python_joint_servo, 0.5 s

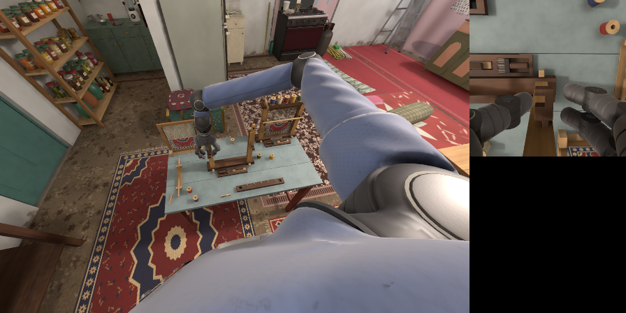R joints 82 33 -103 103 -72 -11 85, 713 -112 242, 3 3 -100, 26 96 4, 32, tips 0 -28 177, 15 27 178, -15 26 178. Torso joints 909. Base. Head -23 53. Camera 126 -35 995, 54 -23 -81, -40 -92 0
arm.servo_j([1.436, 0.568, -1.798, 1.799, -1.262, -0.196, 1.480])
arm.gripper.move(0.032)
arm.move_thumb(0.000, -0.028, 0.177)
arm.move_index(0.015, 0.027, 0.178)
arm.move_middle(-0.015, 0.026, 0.178)
torso.move(0.909)
base.move(0.000, 0.000, 0.000)
head.move(-0.407, 0.933)

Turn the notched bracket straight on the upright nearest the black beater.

arm.servo_j([1.418, 0.732, -1.793, 1.950, -1.035, -0.297, 1.442])
arm.move_thumb(0.000, -0.029, 0.177)
arm.move_middle(-0.015, 0.027, 0.178)
torso.move(0.908)
head.move(-0.405, 0.933)
